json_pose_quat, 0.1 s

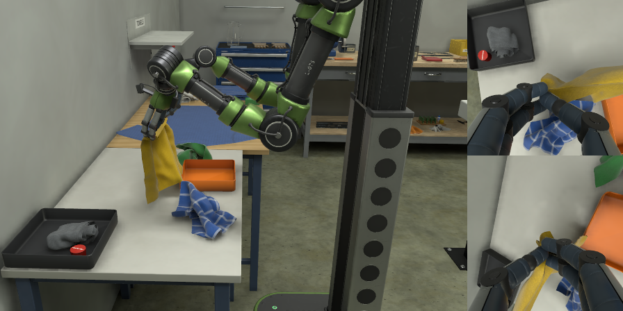R 570 -165 276, 36 1 -93, -85 -41 -33, 0, tips 0 -5 145, 12 4 146, -12 5 147. L 570 78 278, 37 0 -93, -26 -96 -11, 0, tips 0 2 143, 12 -6 146, -12 -3 146. Base. Camera 323 1277 686, 0 -93 -37, -100 -1 1
{"right": {"position": [0.570, -0.165, 0.276], "rotation": [0.104, -0.826, 0.532, -0.154], "gripper": 0.000, "thumb": [0.000, -0.005, 0.145], "index": [0.012, 0.004, 0.146], "middle": [-0.012, 0.005, 0.147]}, "left": {"position": [0.570, 0.078, 0.278], "rotation": [0.028, -0.972, 0.140, -0.186], "gripper": 0.000, "thumb": [0.000, 0.002, 0.143], "index": [0.012, -0.006, 0.146], "middle": [-0.012, -0.003, 0.146]}, "base": [0.000, 0.000, 0.000]}

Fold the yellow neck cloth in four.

{"right": {"position": [0.570, -0.162, 0.278], "rotation": [0.103, -0.828, 0.527, -0.159], "thumb": [0.000, 0.014, 0.134], "index": [0.012, -0.012, 0.138], "middle": [-0.012, -0.012, 0.138]}, "left": {"position": [0.570, 0.082, 0.278], "rotation": [0.028, -0.972, 0.139, -0.186], "thumb": [0.000, -0.014, 0.134], "index": [0.012, 0.009, 0.139], "middle": [-0.012, 0.013, 0.138]}, "base": [0.002, -0.021, 0.000]}
